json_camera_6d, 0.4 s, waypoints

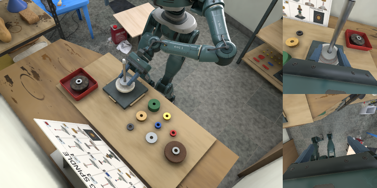R -213 -476 1038, -3 56 83, -75 -56 35, 110. L -74 -66 963, -65 76 7, -68 -61 40, 49. Base. Camera 857, 3 -56 -83
{"right": {"position": [-0.213, -0.476, 1.038], "rotation": [-0.658, 0.612, -0.438, -0.753, -0.556, 0.353], "gripper": 0.110}, "left": {"position": [-0.074, -0.066, 0.963], "rotation": [-0.346, -0.212, -0.914, -0.680, -0.614, 0.400], "gripper": 0.049}, "base": [0.000, 0.000, 0.000]}

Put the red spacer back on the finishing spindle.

{"right": {"position": [-0.213, -0.476, 1.037], "rotation": [-0.658, 0.613, -0.438, -0.753, -0.556, 0.353], "gripper": 0.110}, "left": {"position": [-0.074, -0.066, 0.963], "rotation": [-0.337, -0.209, -0.918, -0.686, -0.613, 0.392], "gripper": 0.064}, "base": [0.000, 0.000, 0.000]}
